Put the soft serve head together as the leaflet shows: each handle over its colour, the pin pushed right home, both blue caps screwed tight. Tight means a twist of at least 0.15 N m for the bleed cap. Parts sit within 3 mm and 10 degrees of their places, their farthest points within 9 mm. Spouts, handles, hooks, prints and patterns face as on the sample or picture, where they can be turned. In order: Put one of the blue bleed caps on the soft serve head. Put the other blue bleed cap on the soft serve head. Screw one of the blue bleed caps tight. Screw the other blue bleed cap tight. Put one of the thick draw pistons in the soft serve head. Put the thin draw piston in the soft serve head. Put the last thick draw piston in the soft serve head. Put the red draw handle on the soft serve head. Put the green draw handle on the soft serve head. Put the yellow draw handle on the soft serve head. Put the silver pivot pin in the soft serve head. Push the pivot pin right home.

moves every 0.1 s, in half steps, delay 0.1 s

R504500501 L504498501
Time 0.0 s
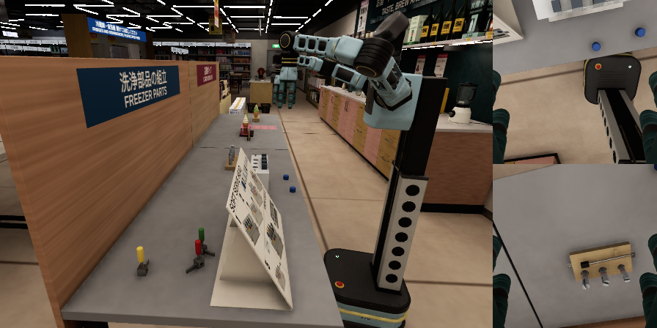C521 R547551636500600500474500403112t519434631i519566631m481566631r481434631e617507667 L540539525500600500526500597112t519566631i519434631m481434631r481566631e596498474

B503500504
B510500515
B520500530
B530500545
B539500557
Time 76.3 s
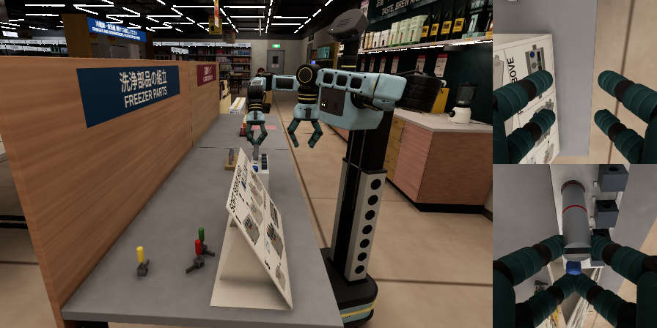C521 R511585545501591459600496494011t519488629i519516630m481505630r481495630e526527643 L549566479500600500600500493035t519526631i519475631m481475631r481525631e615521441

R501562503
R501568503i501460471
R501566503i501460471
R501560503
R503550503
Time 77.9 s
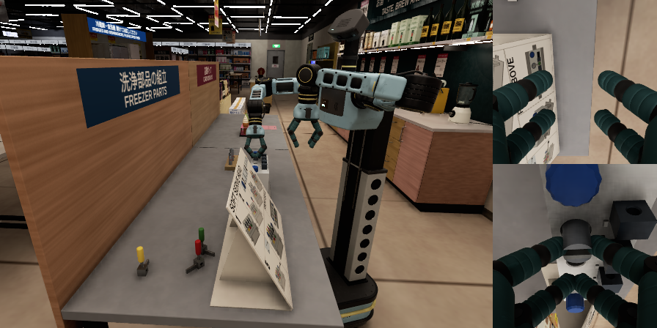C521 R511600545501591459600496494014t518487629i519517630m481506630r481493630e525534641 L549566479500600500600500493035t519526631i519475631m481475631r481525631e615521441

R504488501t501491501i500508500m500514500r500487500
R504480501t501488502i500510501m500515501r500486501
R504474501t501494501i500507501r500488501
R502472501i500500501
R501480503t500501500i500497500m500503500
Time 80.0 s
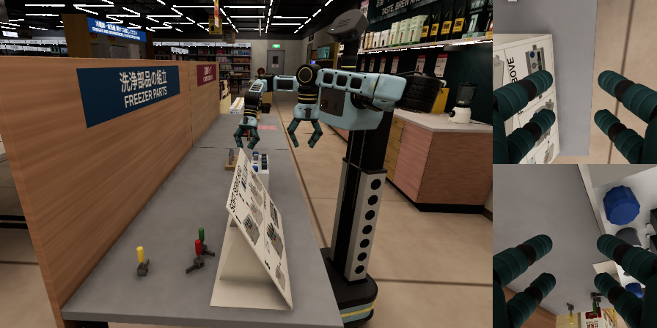C521 R499593562484591462589497455034t519475631i519525631m481525631r481475631e530529653 L549566479500600500600500493035t519526631i519475631m481475631r481525631e615521441

R439520646502590501500
R455530650504590501500e547504566
R467538652504592501500
R476544651504592501500
R482548644504588501500
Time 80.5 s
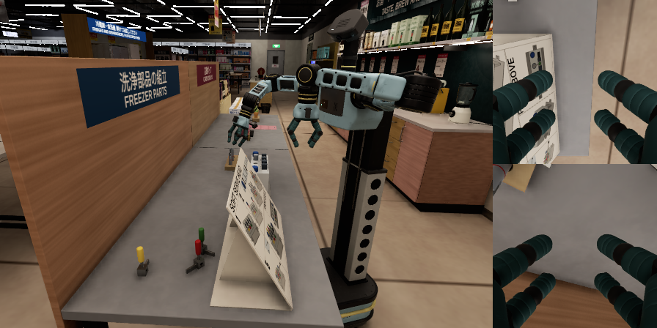C521 R486598593464591481543498410034t519475631i519525631m481525631r481475631e540530669 L549566479500600500600500493035t519526631i519475631m481475631r481525631e615521441

R489554615504570501500
R494556581504548501500 L502500501
R498542542502526501500
R500522517502512501500
R502506505
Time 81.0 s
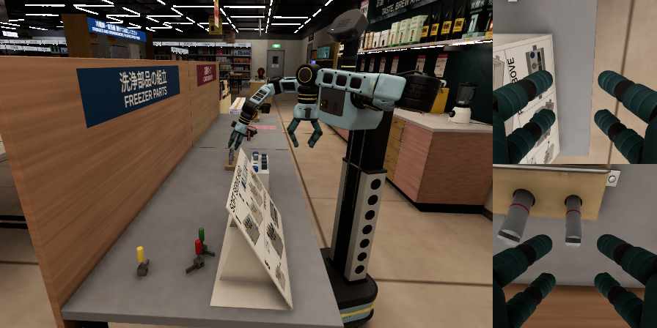C521 R484609613459591498504499400034t519475631i519525631m481525631r481475631e546533675 L549566479500600500600500493035t519526631i519475631m481475631r481525631e615521441

hold
hold
hold
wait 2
R501498498
hold
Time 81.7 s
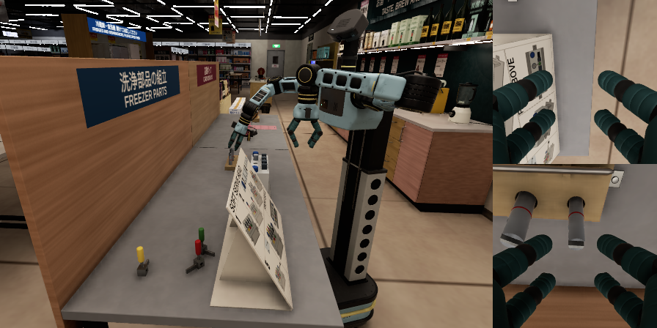C521 R484609613459591499503500400034t519475631i519525631m481525631r481475631e546534675 L549566479500600500600500493035t519526631i519475631m481475631r481525631e615521441

hold
hold
R494508500500504500500m500499500r500501500
R483520500500506500500t500504499i500493499m500492498r500508498
R475530499500508500500t500502500i500498500m500498500r500502500
R468532499500510500500t500506499i500491498m500491498r500510498e472506471
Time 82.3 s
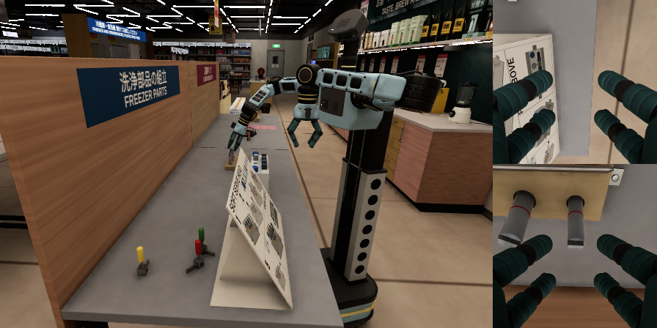C521 R483610613459591500501500400032t519476631i519524631m481523631r481477631e545534674 L549566479500600500600500493035t519526631i519475631m481475631r481525631e615521441

R472530501t500499501i500501501m500501501r500499501
R477524500500508500500t500499501m500503501r500498501
hold
Rr500497500
Ri500501500m500501500
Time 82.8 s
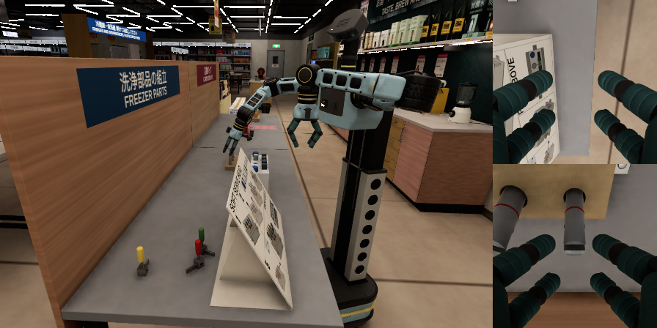C521 R477616613460592502495500400029t519477631i519522631m481522631r481479631e540536669 L549566479500600500600500493035t519526631i519475631m481475631r481525631e615521441

hold
hold
R502500501t500505500i500495500m500495500r500505500
R502502501499500502500
Rt500506500i500495500m500495500r500505500
Rt500506500i500495500m500495500r500505500
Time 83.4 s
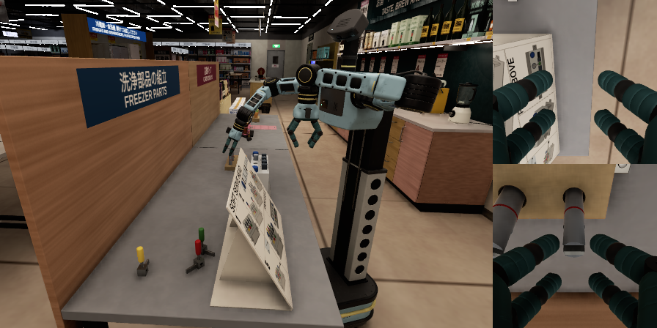C521 R477617613459591502495500400022t519481631i519519631m481519631r481481631e540536669 L549566479500600500600500493035t519526631i519475631m481475631r481525631e615521441

Rt500506500i500495500m500495500r500505500
Rt500506500i500495500m500495500r500505500
Rt500506500i500495500m500495500r500505500
Rt500500499i500499500m500495500r500505500
Rm500495500r500505500
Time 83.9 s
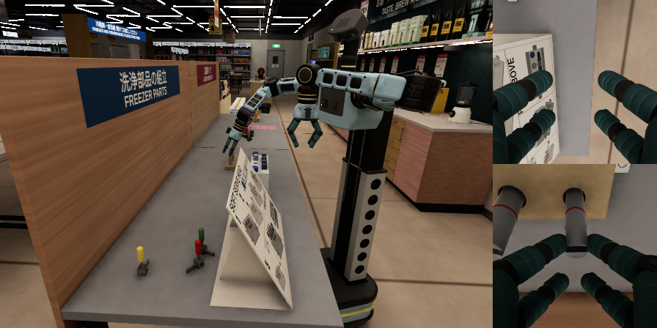C521 R477617613459591502495500400012t519488632i519516632m481512631r481488631e540536669 L549566479500600500600500493035t519526631i519475631m481475631r481525631e615521441

Rt500499499i500499499m500495500r500505500
Rm500495500r500505500
Ri500497499m500499500r500501500
Rt500512495i500480491m500484491r500516491
Rt500522488i500465479m500469478r500530478
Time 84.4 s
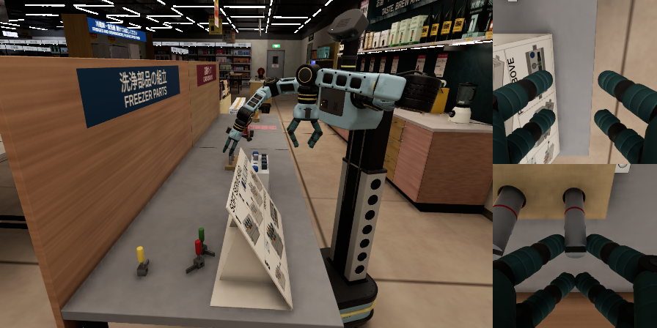C521 R477617613459591502495500400012t519486631i519515631m481507631r481493631e540536669 L549566479500600500600500493035t519526631i519475631m481475631r481525631e615521441

Rt500529482i500458469m500462467r500538468
Rm500463468
hold
Rt500526484m500464469
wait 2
R502472501500498500500
R503442497500494500500
